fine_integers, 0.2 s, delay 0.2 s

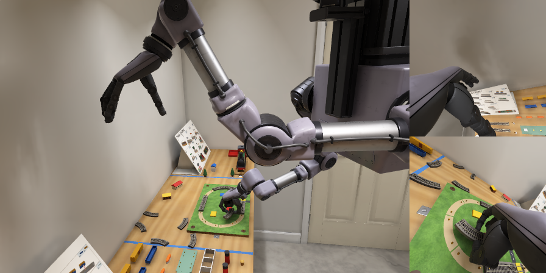R 276 -412 898, 0 -1 -100, 70 -71 1, 11, tips 15 27 108, 22 61 110, 5 45 64, -12 42 57, -28 39 52. L 623 -33 1484, 0 0 -100, -100 0 0, 96, tips 15 12 123, 26 -105 124, 5 -106 125, -16 -106 122, -40 -102 103. Base. Camera 601 573 1606, -21 -93 -30, -97 24 -5
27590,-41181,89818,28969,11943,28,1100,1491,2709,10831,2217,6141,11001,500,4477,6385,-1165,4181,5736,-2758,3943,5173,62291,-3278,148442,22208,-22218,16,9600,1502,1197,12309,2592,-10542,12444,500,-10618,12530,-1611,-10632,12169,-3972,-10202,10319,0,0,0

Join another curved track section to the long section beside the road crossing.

23081,-40061,88534,29304,11068,0,0,1560,3032,10731,2126,5709,10821,500,4485,6386,-1154,4185,5728,-2716,3870,5233,62310,-3273,148450,22222,-22223,25,9600,1500,1195,12310,2591,-10540,12445,500,-10616,12531,-1612,-10632,12169,-3972,-10201,10319,2,-1,0
